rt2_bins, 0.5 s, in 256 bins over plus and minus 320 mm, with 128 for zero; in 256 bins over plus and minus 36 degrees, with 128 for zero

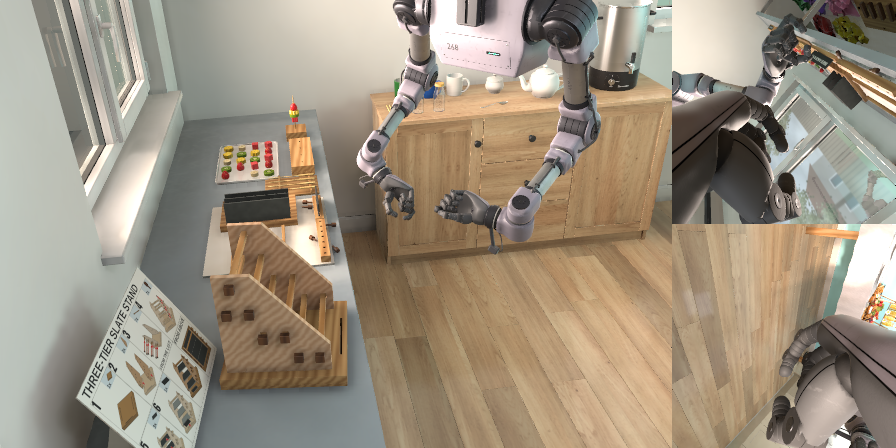R 127 -209 84, 61 60 -52, -79 51 -34, 10, tips 15 29 108, 22 64 110, 5 43 74, -11 40 66, -27 38 59. L 227 -2 228, 76 -62 19, 61 78 9, 11, tips 15 -28 108, 22 -65 110, 5 -43 74, -11 -40 66, -27 -38 59. Base. Camera 1474 915 1083, -60 -63 -50, -70 71 -6

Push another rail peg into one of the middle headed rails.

0 124 107 126 72 138 168 228 128 128 128 128 128 128 128 128 128 128 128 128 128 128 128 128 128 128 128 128 128 227 128 128 128 128 128 128 128 128 128 128 128 128 128 128 128 128 128 128
